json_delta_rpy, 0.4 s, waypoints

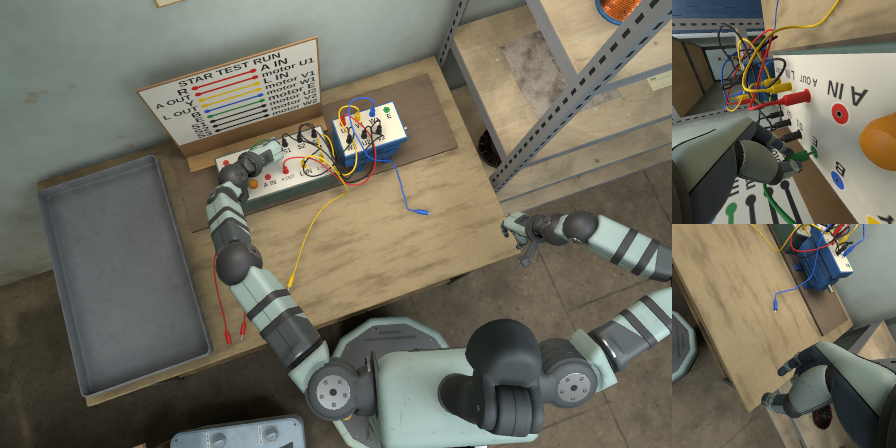R 383 -255 971, -28 -16 -94, 80 50 -33, 17, tips 13 18 105, 13 60 106, 5 36 62, -8 34 55. L 684 348 949, 70 13 -70, -20 98 -1, 2, tips 14 -29 105, 13 -49 106, 6 -38 53, -9 -36 47. Base. Camera 135 201 2268, 24 -1 -97, -6 -100 0

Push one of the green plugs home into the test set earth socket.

{"right": {"position": {"x": 0.2, "y": -0.1, "z": -0.1}, "thumb": {"thumb_x": 0.0, "thumb_y": 0.2, "thumb_z": 0.0}, "index": {"index_x": -0.2, "index_y": -0.2, "index_z": 0.0}, "middle": {"middle_x": -0.1, "middle_y": 0.1, "middle_z": 0.2}, "ring": {"ring_x": 0.0, "ring_y": -0.4, "ring_z": 0.5}}, "left": {"position": {"x": 1.5, "y": 1.0, "z": -4.1}, "grip": 0.00, "thumb": {"thumb_x": 0.7, "thumb_y": -13.1, "thumb_z": -4.5}, "index": {"index_x": 1.8, "index_y": 11.8, "index_z": -4.4}, "middle": {"middle_x": 0.0, "middle_y": 0.0, "middle_z": -0.1}, "ring": {"ring_x": -0.3, "ring_y": 0.7, "ring_z": -0.2}}, "base": {"forward": -0.1, "left": 0.1, "turn_left": 0.0}}
